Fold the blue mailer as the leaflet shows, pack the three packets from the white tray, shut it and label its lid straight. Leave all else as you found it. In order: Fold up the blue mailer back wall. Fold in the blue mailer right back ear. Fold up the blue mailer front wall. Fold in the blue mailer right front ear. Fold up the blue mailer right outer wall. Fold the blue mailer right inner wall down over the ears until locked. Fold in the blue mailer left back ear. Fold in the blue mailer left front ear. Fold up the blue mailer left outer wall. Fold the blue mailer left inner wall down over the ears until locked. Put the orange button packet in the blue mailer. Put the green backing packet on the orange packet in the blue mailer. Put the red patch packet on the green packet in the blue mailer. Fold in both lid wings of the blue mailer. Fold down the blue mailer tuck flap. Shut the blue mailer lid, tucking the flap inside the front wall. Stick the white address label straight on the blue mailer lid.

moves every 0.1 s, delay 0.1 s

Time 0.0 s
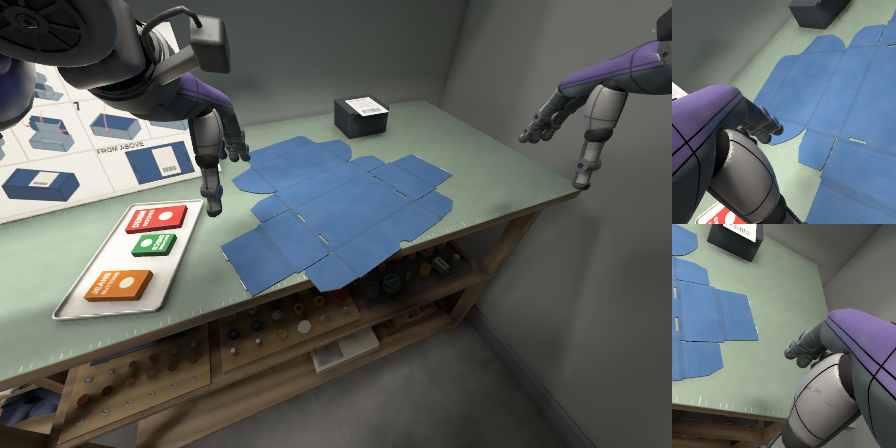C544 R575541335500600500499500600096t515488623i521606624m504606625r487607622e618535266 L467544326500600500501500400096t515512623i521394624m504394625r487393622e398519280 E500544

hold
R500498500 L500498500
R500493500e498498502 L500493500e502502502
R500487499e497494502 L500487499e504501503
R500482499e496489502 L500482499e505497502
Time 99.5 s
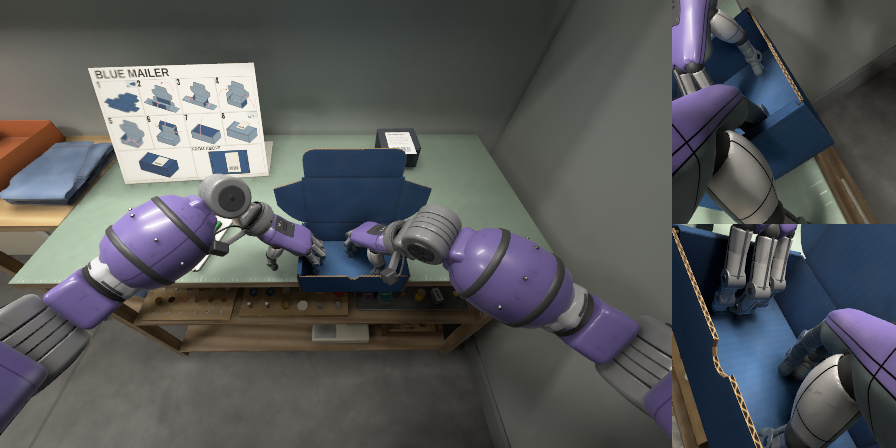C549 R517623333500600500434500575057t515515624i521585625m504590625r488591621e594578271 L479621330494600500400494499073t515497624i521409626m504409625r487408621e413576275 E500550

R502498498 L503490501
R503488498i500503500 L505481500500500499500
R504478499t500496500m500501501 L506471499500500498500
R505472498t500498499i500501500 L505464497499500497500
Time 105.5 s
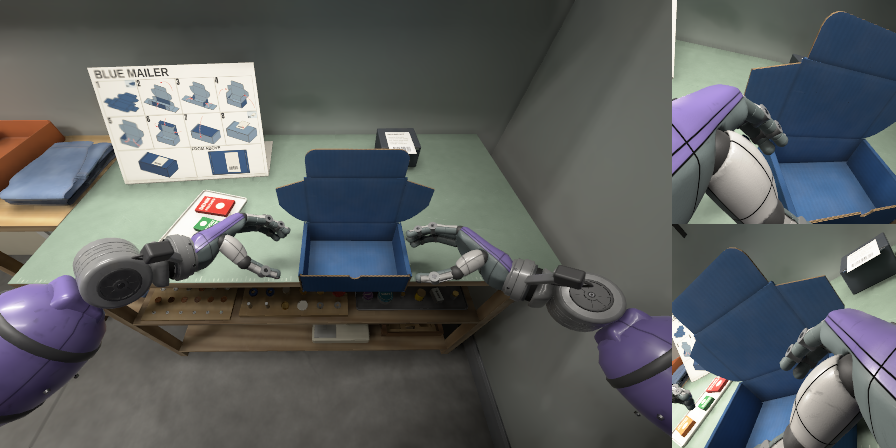C549 R540593317405531500500500600072t515503624i521591625m504591626r486591622e615570225 L474593321576565499496503400073t515497624i521409626m504409625r487409621e393574237 E500550

R524500480 L485499501501502519500
R524502478 L485500501501502519500
R523503478500501500500 L485500500502503519500
R523504478500502500500 L485500500502503519500
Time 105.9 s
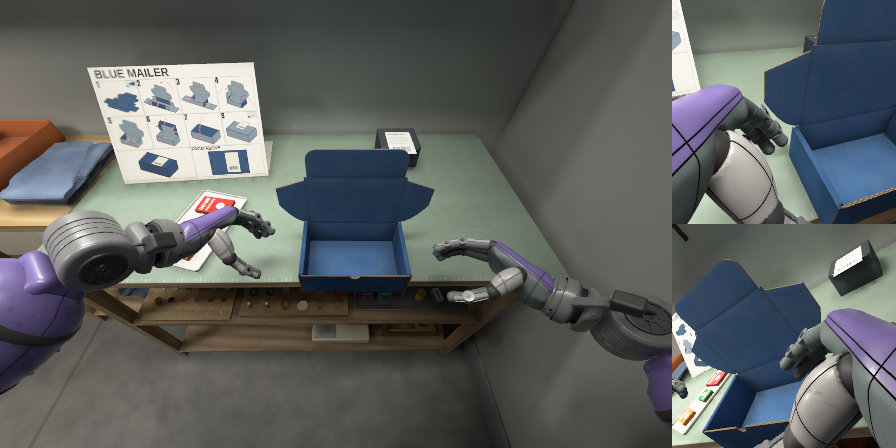C549 R551593308405532501501500600072t515503624i521591625m504591626r488591621e614568212 L466593321554584498492503400073t515497624i521409626m504409625r487409621e389569242 E500550

R522506477500502500500e492496471 L486499501501502519500
R521508476500503500500 L486500501501502519500
R519510476500504499500 L485500501502503519500
R518511475500504499500 L485500501502503519500
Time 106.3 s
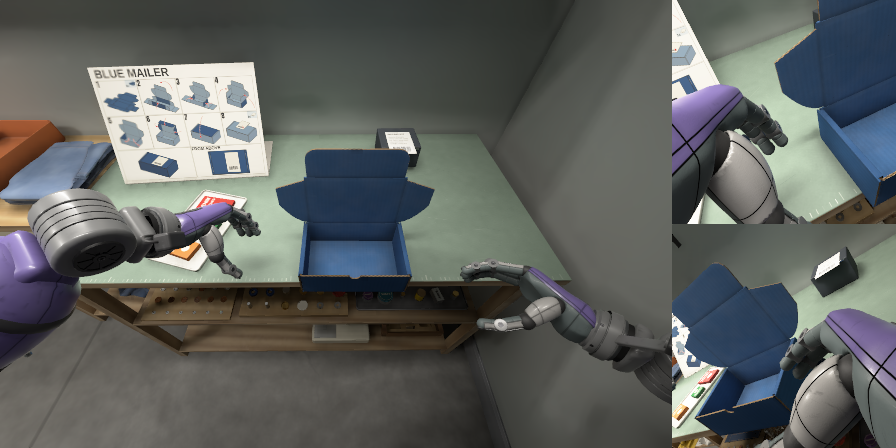C549 R560596298406532506506500600072t515503624i521591625m504591626r488591622e609567199 L459594322529596499487502401073t515497624i521409626m504409625r487409621e388565247 E500550

R518512474499505499500 L485500501501502519500
R518512476499505499500 L486501500501502519500
R515511479500504499500 L488501500501502516500
R508506489500502499500 L494500500501501509500
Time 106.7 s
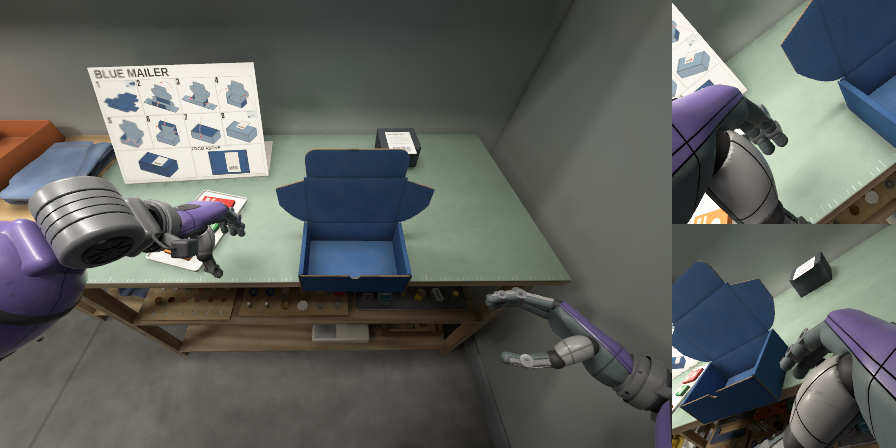C549 R568601288407534512513500599072t515503624i521591625m504591626r488591622e601566188 L452594322503600500484500401073t515497624i521409626m504409625r487409621e389564252 E500550

R502502497
hold
hold
hold
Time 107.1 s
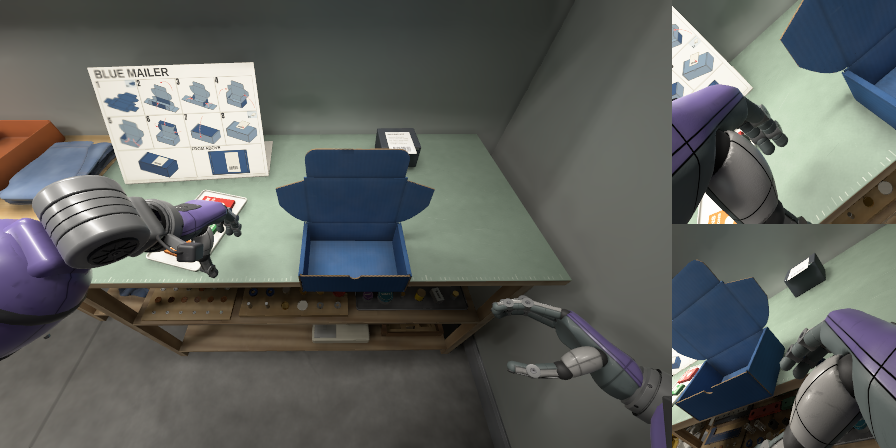C549 R568601288407534513513500599072t515503624i521591625m504591626r488591622e601566187 L452594322500600500484500401073t515497624i521409626m504409625r487409621e389564252 E500550

hold
L500501499
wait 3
Rt500499500
Rt500497501i501504501m500502500r500496500
Rt500492500i501507500m501506500r500477494
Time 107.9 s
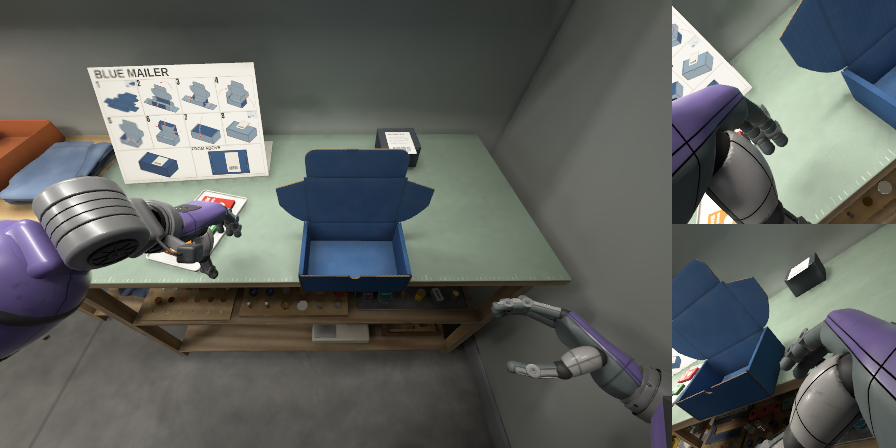C549 R568601288407534513513500599074t515502624i521592626m504591626r488591622e601566187 L452594322500600500484500401073t515497624i521409626m504409625r487409621e389564252 E500550

Rt500488499i502512499m502512500r501455474
Rt500488498i502508499m502513499r502456455
Ri502506499r501473455
Ri501504499r501492470
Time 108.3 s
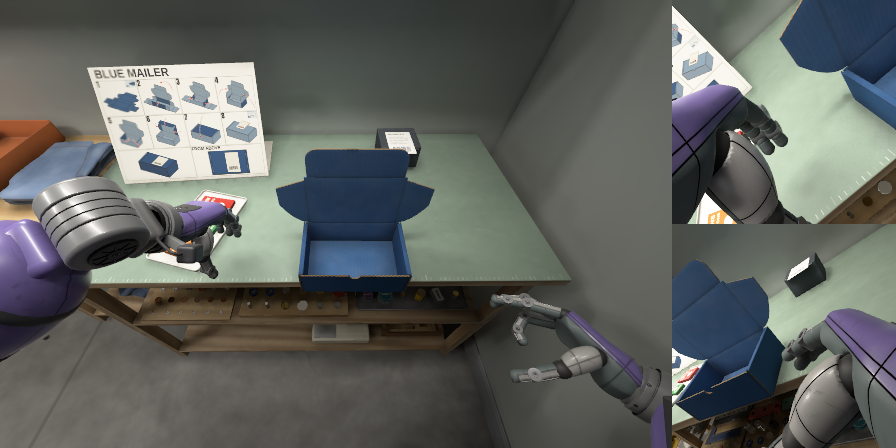C549 R568601288407535513513500599096t515489623i523603625m506605625r489541580e601566187 L452594322500600500484500401073t515497624i521409626m504409625r487409621e389564252 E500550

Rm500502500r501499488
Rr501500495
Rr500500498
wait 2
E503500
E518500
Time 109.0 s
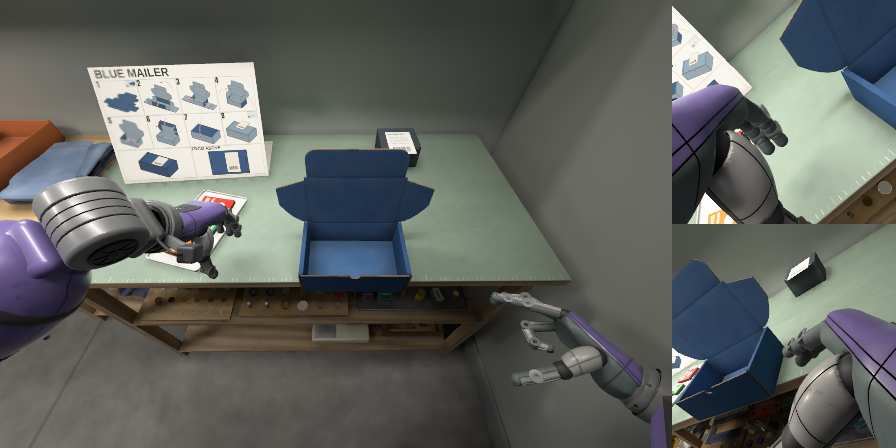C549 R568601288407534513513500599096t515488623i524606624m506607625r490540566e601566187 L452594322500600500484500401073t515497624i521409626m504409625r487409621e389564252 E500550

E538500
E551500
E545500
hold
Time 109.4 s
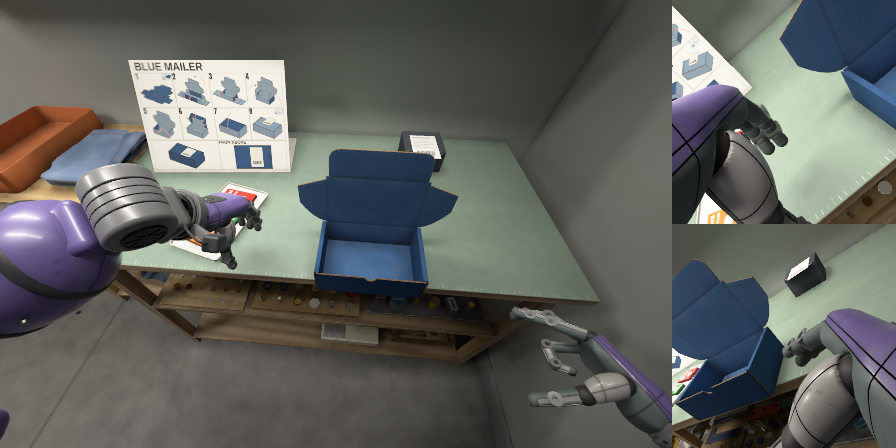C549 R575601277410534526528500596096t515488623i524606624m506607625r490540566e592566173 L465594328500600500469500405073t515497624i521409626m504409625r487409621e393564269 E509550

hold
hold
hold
hold
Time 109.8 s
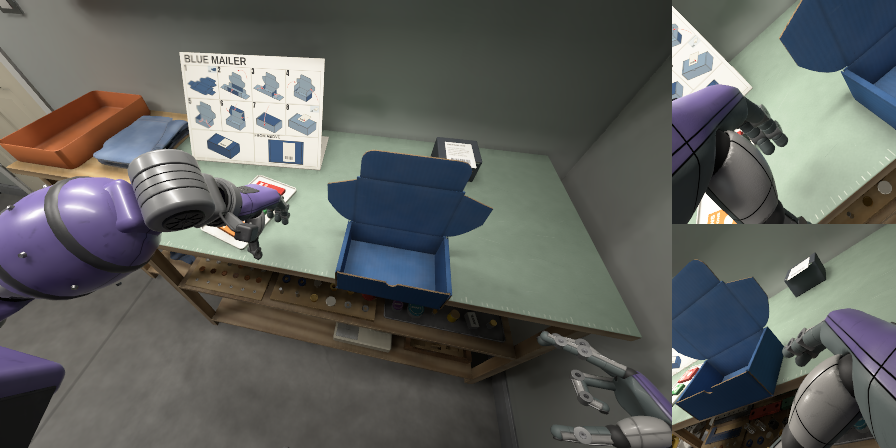C549 R578601272412534533535500594096t515488623i524606624m506607625r490540566e588566167 L471594331500600500463500407073t515497624i521409626m504409625r487409621e395564276 E513550

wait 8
L494502520t500498500i500501500m500502500r500501500
L488504540500501500500t500495500m500501500
L486504549t500499500m500501500
R500500500 L486504549r500501500
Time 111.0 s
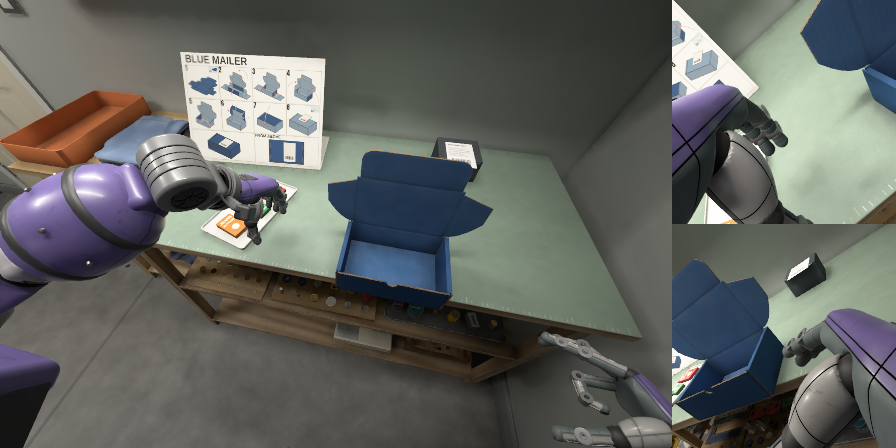C549 R578601272412535533535500594096t515488623i524606624m506607625r490540566e588566167 L467595344500600500462500408069t515494624i521410626m504410625r487409621e397564280 E513550

L487504547500500500500
L487505548
L487505548
L486505548500501500500
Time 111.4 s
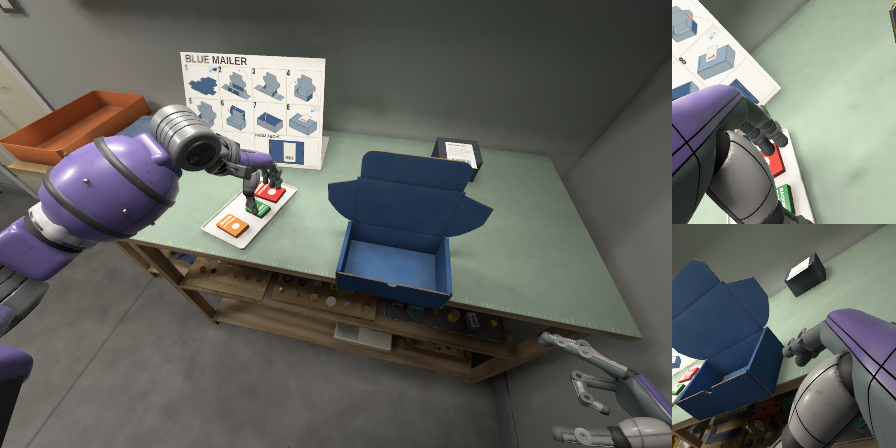C549 R578601272412535533535500594096t515488623i524606624m506607625r490540566e588566167 L461597365500600499462499408071t515496624i521410626m504410625r487410621e404565287 E513550

L486505548
L487505548
L488508547
L489514541501501500500
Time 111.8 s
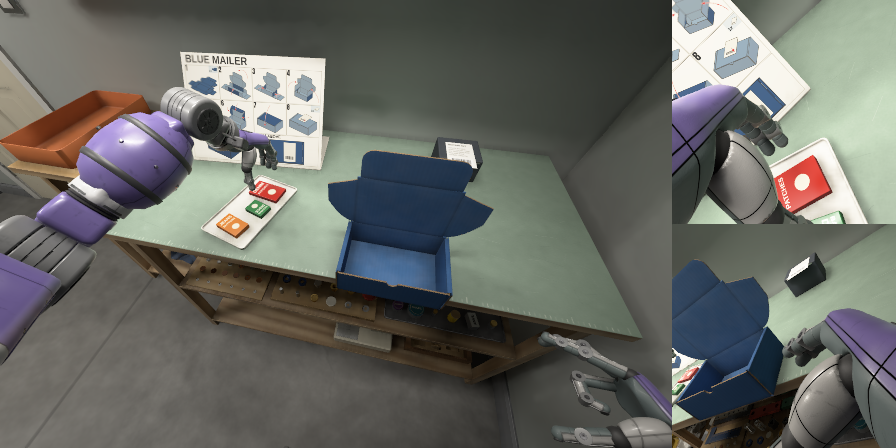C549 R578601272412535533535500594096t515488623i524606624m506607625r490540566e588566167 L455600385500600499461499408071t515496624i521410626m504410625r487410621e414563297 E513550

L492526527
L496533514
L499524504
L500509501
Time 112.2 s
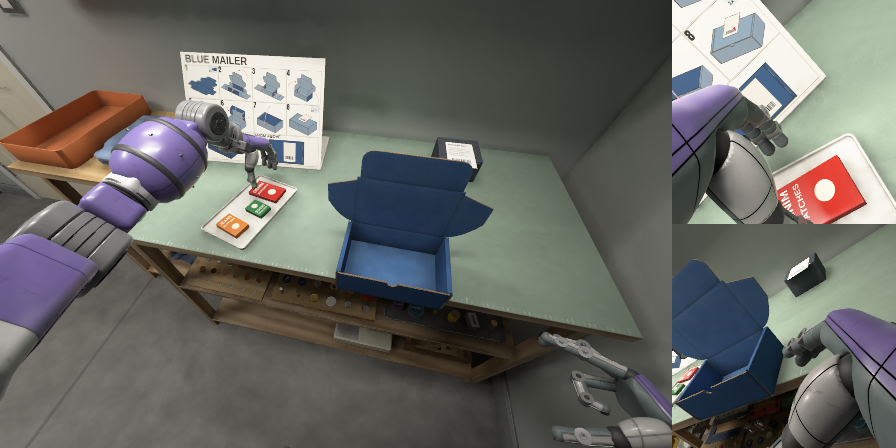C549 R578601272412535533535500594096t515488623i524606624m506607625r490540566e588566167 L453610393500600499460499408071t515496624i521410626m504410625r487410621e420565301 E513550

hold
hold
hold
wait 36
L500510498
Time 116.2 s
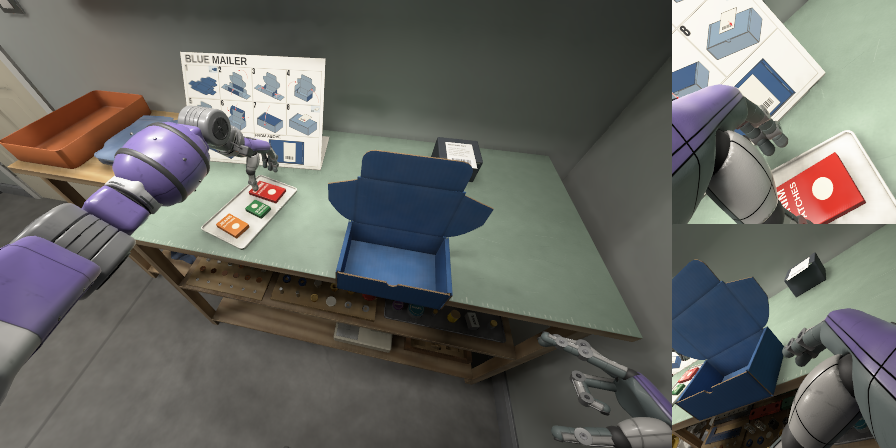C549 R578601272412534533535500594096t515488623i524606624m506607625r490540566e588566167 L453610393500600500460500408071t515496624i521410626m504410625r487410621e420565301 E513550

L500520497
L500523498
L500518499
L500516499
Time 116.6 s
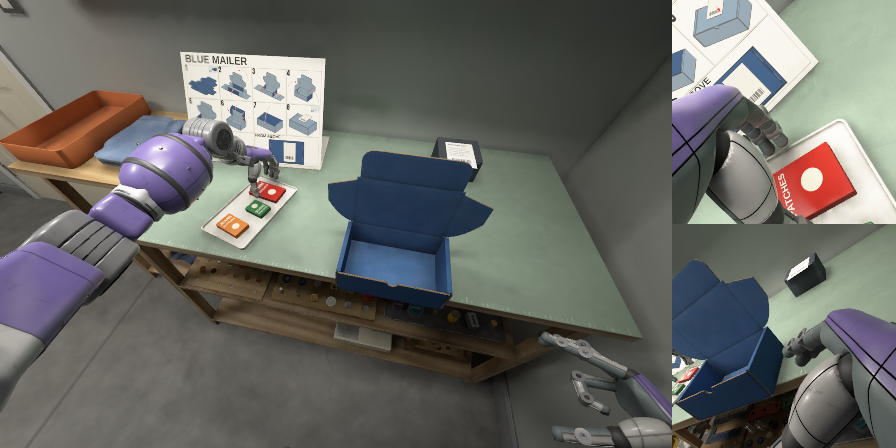C549 R578601272412535533535500594096t515488623i524606624m506607625r490540566e588566167 L453618392500600500460500408071t515496624i521410626m504410625r487410621e422568299 E513550

L500513500
L500513499
L499513498t501497501
Lt501496501
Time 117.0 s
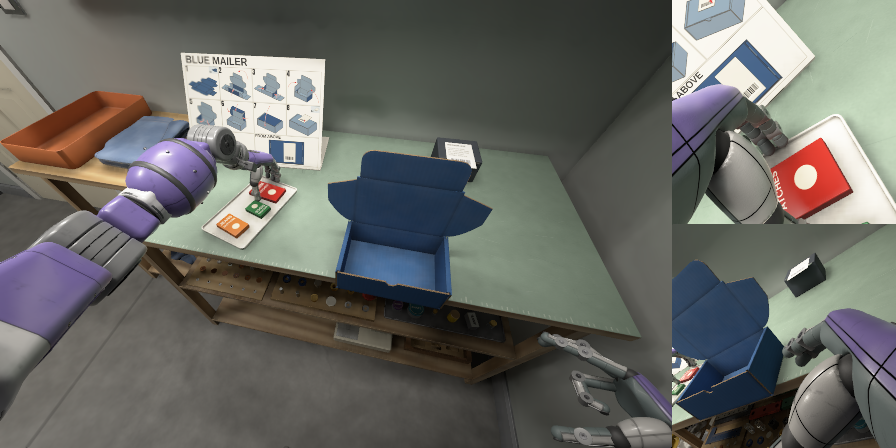C549 R578602272412534533535500594096t515488623i524606624m506607625r490540566e588566167 L453619393500600499460499408073t514499624i521410626m504410625r487410621e423568301 E513550

hold
Lt501495501
hold
Lt502495501
hold
Lt502494501
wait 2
Lt501494500i500504500m500505500r500506500
Lt501495500
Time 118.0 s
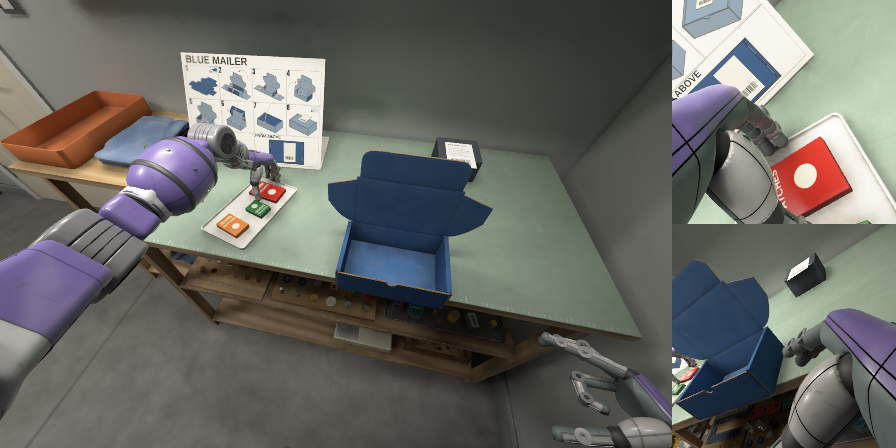C549 R578601272412534533535500594096t515488623i524606624m506607625r490540566e588566167 L453619393499600498460498408072t515497624i521410626m504410625r487410621e423567301 E513550

Li500504500m500505500
Lt500494500i500504500m500505500r500505500
Lt500493501i500504500m500505500r500505500
Li500504500m500505500r500505500
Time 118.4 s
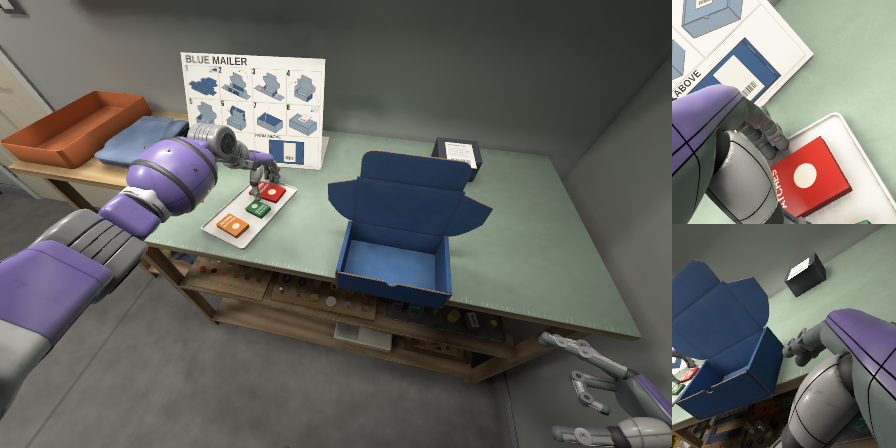C549 R578601272412534533535500594096t515488623i524606624m506607625r490540566e588566167 L453619393499600498460498408066t514497624i521416626m504417626r487418621e423567301 E513550

Lt501492501i500505500m500505500r500505500
Lt501493501i500505500m500505500r500505500
Lt501494500i500505500m500505500r500505500
Li500505500m500505500r500505500
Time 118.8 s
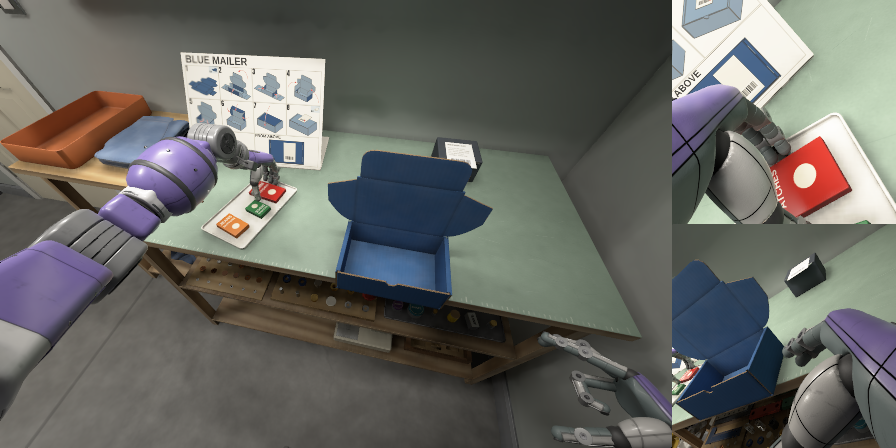C549 R578601272412534533535500594096t515488623i524606624m506607625r490540566e588566167 L453619393499600498460498408060t514497624i521422626m504423626r487424621e423567301 E513550

Lt501493500i500505500m500505500r500505500
Lt501492501i500506500m500506500r500505500
Lt501492501i500506500m500505500r500505500
Lt501491501i500506500m500506500r500505500
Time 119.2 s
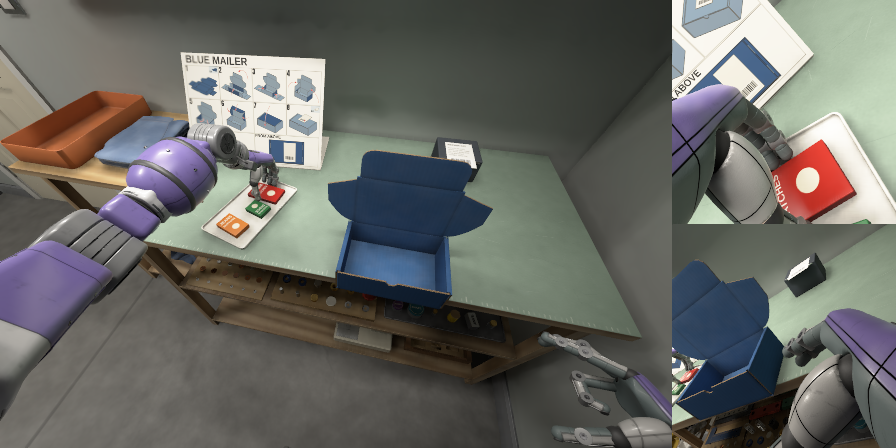C549 R578601272412534533535500594096t515488623i524606624m506607625r490540566e588566167 L453619393499600498460498408053t514497624i521428626m504429626r487430621e423567301 E513550

Lt501492501i500506500m500506500r500505500
Li500506500m500506500r500505500
Li500506500m500506500r500505500
Lt501497500i500506500m500506500r500505500
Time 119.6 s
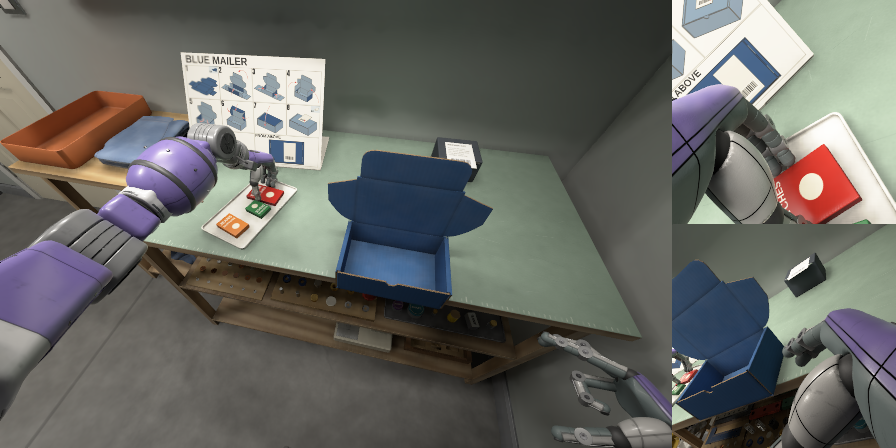C549 R578601272412534533535500594096t515488623i524606624m506607625r490540566e588566167 L453619393499600498460498408045t514497624i521435626m504436626r487436621e423567301 E513550

Li500506500m500506500r500505500
Li500506499m500501499r500505500
Li500507499m500500499r500505500
Li500507499r500505500
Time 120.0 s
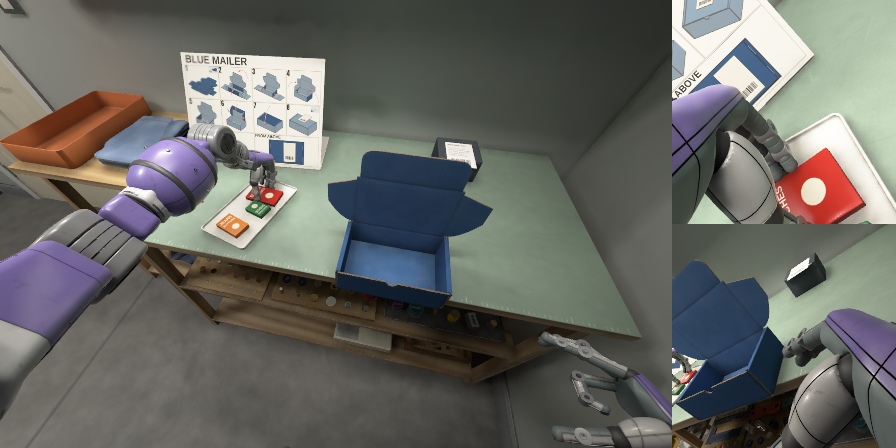C549 R578601272412534533535500594096t515488623i524606624m506607625r490540566e588566167 L453619393500600499460499408042t515498624i521442626m504440626r487442621e423568301 E513550

Li500503500r500505500
Lt501490501i500502499m500501500r500502500
Lt501482500i500506497m500503499
Lt501473498i500510495m500505498
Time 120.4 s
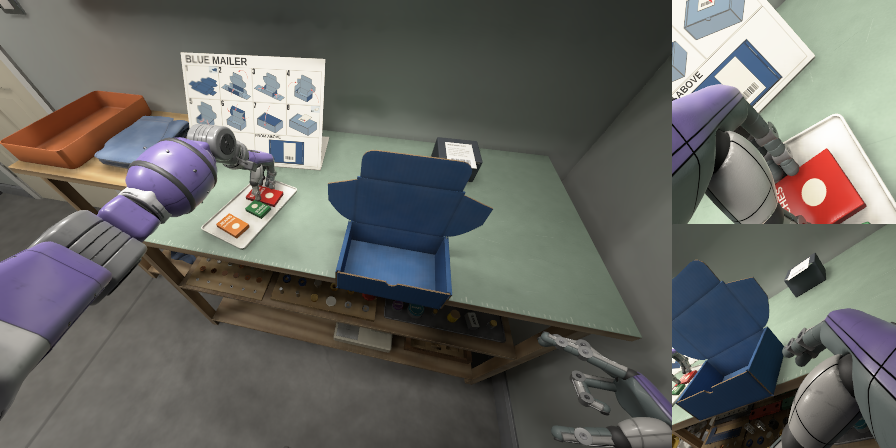C549 R578601272412534533535500594096t515488623i524606624m506607625r490540566e588566167 L453619393500600499460499408041t515498624i521443626m504440625r487447622e423568301 E513550

Lt502472498i499512495m500505498
hold
hold
hold
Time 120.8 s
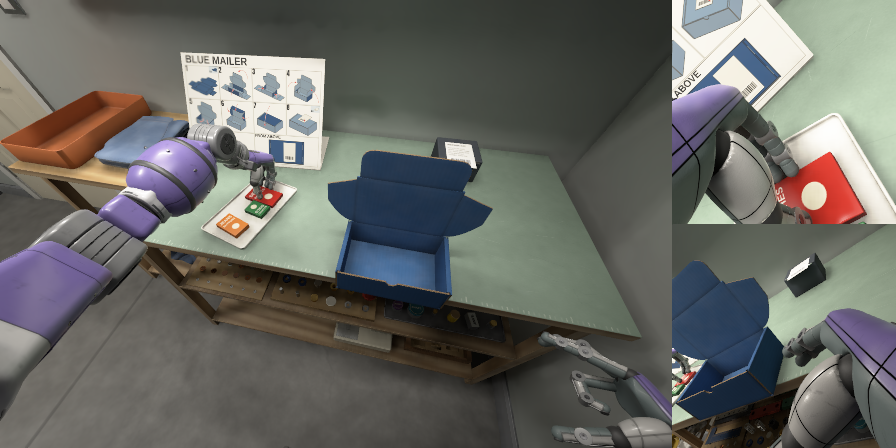C549 R578601272412534533535500594096t515488623i524606624m506607625r490540566e588566167 L453619393500600499460499408028t514487624i520446624m504442624r487447622e423568301 E513550

hold
hold
hold
hold
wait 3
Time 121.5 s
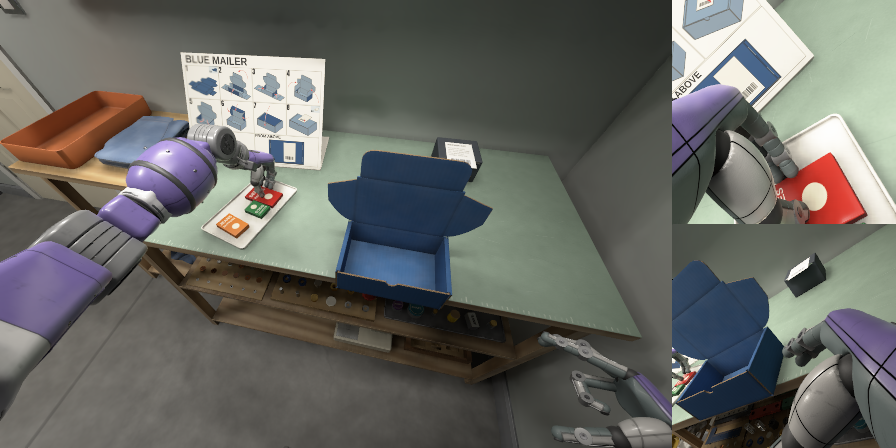C549 R578601272412534533535500594096t515488623i524606624m506607625r490540566e588566167 L453619393500600499460499408020t515480623i520446624m504443624r487447622e423568301 E513550

hold
hold
hold
hold
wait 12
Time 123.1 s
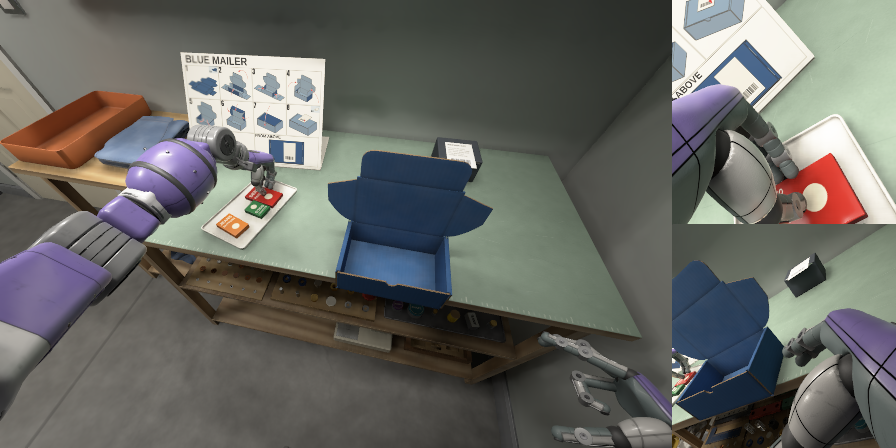C549 R578601272412534533535500594096t515488623i524606624m506607625r490540566e588566167 L453619393500600500460500408013t516474622i520447624m504444624r487447622e423568300 E513550

hold
hold
hold
hold
hold
Lt500496500
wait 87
L499504498t500497500
L498494497t500500501i501502499m500498500r500496501
L497481496t500508501i501487501m500488501r499484502
L495470493501501500500t499517501i501473504m500474502r500474501e482490495
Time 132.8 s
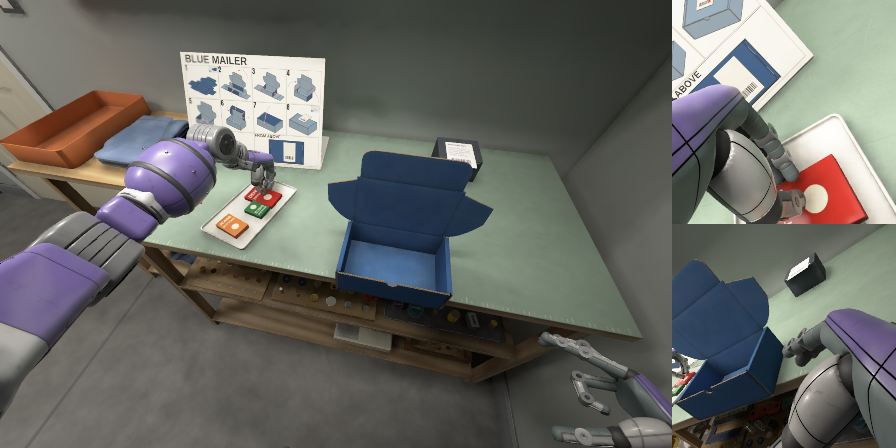C549 R578601272412534533535500594096t515488623i524606624m506607625r490540566e588566167 L453617392500600499460499408010t516472623i520451622m504444623r487445622e421567299 E513550

L491477482501503500500t499517501i500470503m500478502r500474499
L484489472500504500500i500478501m500485501r501483498
L481499466499505499500m500492500
L480501465500505499500
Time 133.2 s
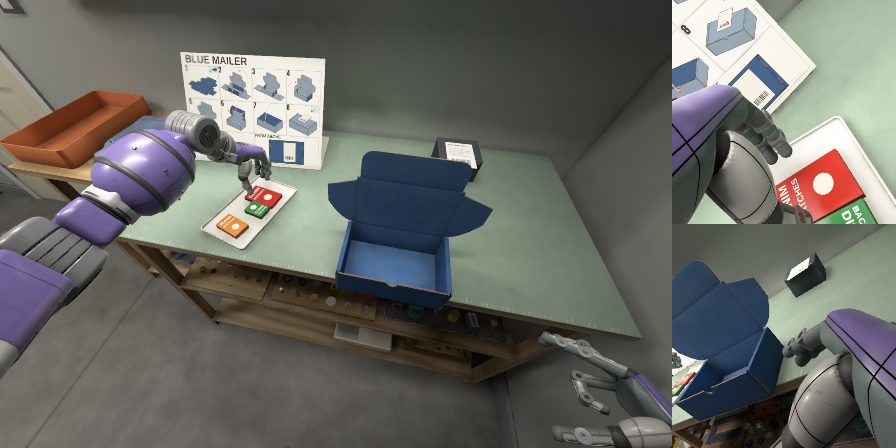C549 R578601272412534533535500594096t515488623i524606624m506607625r490540566e588566167 L448610383500600500456500410056t515490624i521418626m504419626r487417622e408565291 E513550

L482502466500505500500
L482502466499505500500
L481502465499505500500
L481502467499504500500
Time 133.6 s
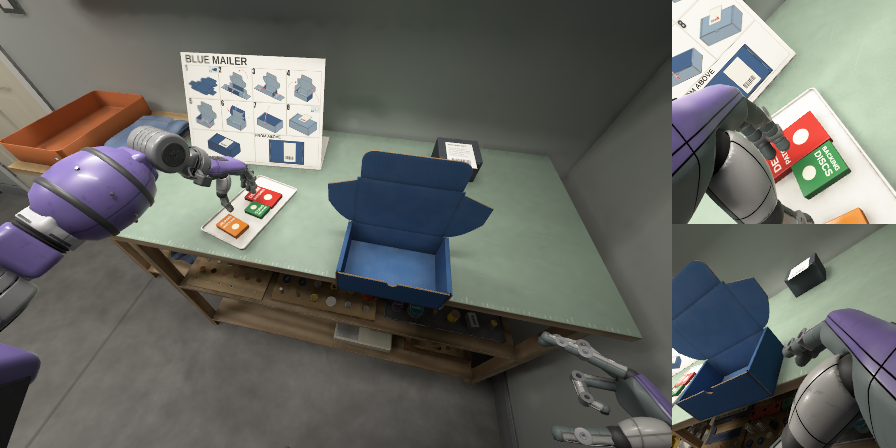C549 R578601272412534533535500594096t515488623i524606624m506607625r490540566e588566167 L440610368500600501450501414061t515491624i521415626m504415626r488415621e395562278 E513550

L488501480499503500500
hold
L500501500
hold
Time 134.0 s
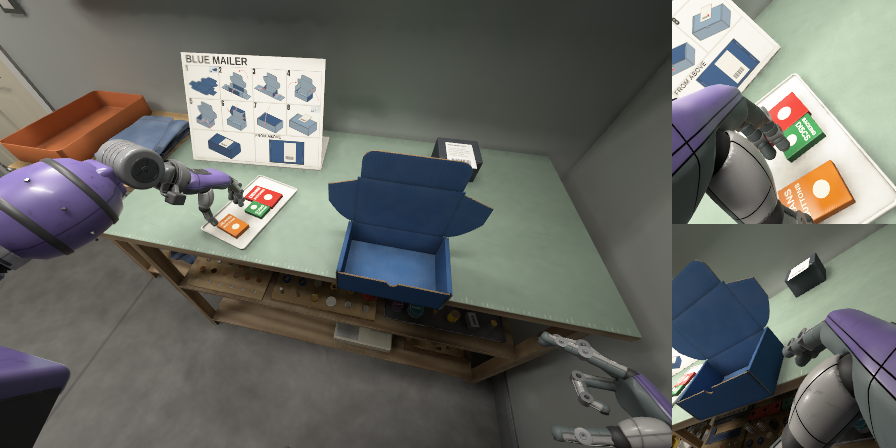C549 R578601272412534533535500594096t515488623i524606624m506607625r490540566e588566167 L436610361500600500447500415061t515491624i521415626m504415626r488415621e391559274 E513550

hold
hold
hold
hold
hold
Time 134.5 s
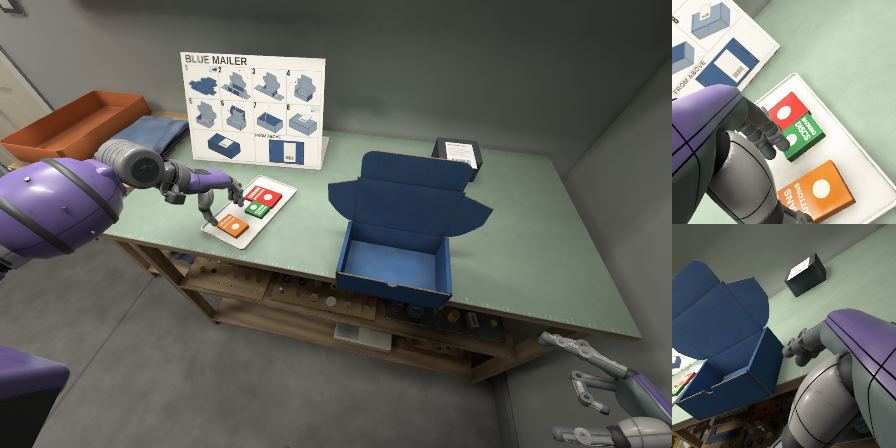C549 R578601272412534533535500594096t515488623i524606624m506607625r490540566e588566167 L436611361500600500447500415061t515491624i521415626m504415626r488415621e391559274 E513550

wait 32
L501510498
L501520496
L500523496
L500520498
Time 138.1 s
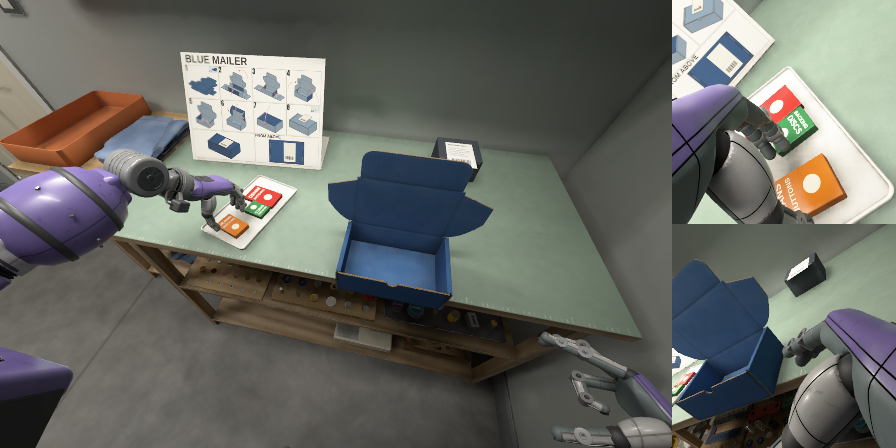C549 R578601272412534533535500594096t515488623i524606624m506607625r490540566e588566167 L437617360500600500447500415061t515491624i521415626m504415626r488415621e392561273 E513550

L500515499
L500514499
L500508500
hold
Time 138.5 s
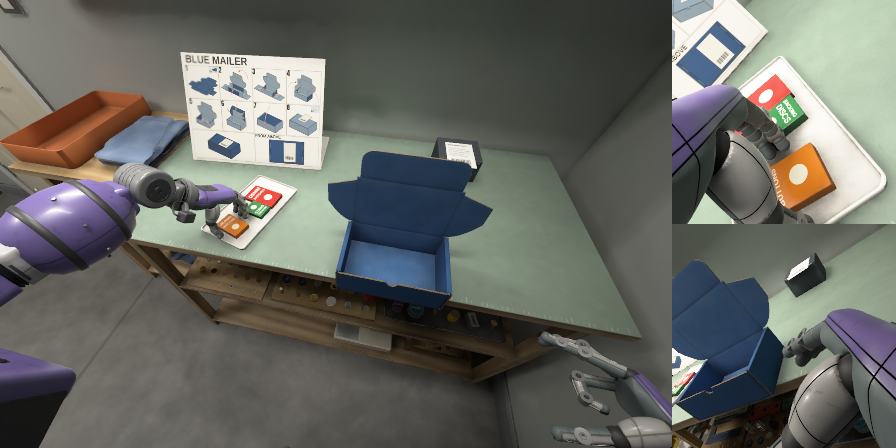C549 R578602272412534533535500594096t515488623i524606624m506607625r490540566e588566167 L437621360500600500447500415062t515492624i521415626m504415626r488415621e393563274 E513550

hold
Lt500498501
hold
Lt500497501
Lt500497500
hold
